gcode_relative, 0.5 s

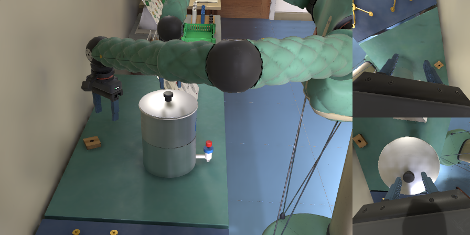R 661 48 334, 0 0 -100, -96 -27 0, 52. L 846 273 342, 0 0 -100, 82 -58 0, 67. Base. Camera 549 1469 1058, 5 -85 -52, -100 -7 0

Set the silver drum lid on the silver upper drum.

T1 G91 G1 X-51.0 Y-100.8 Z40.6 A-0.3 B-0.1 C0.0 S52.1
T2 G91 G1 X-0.6 Y-1.6 Z0.9
